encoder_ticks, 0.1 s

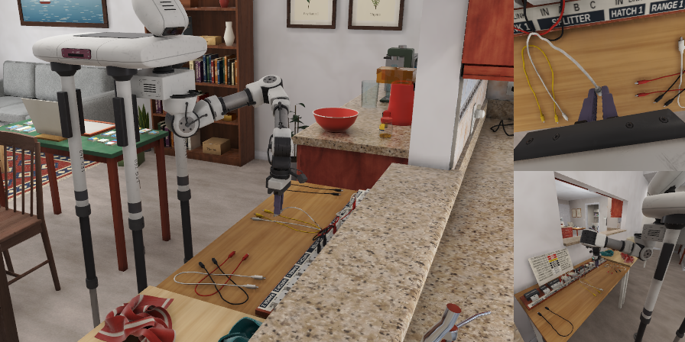R joints -52 106 106 120 -100 -67 -69, 647 -44 853, -4 -4 -100, 10 -99 4, 11. Torso joints 632. Base. Camera 1321 -1523 1564, -43 84 -33, 89 45 -1
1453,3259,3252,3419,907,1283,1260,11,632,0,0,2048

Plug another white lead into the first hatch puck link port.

1525,3271,3261,3395,1036,1334,1179,0,632,0,0,2048
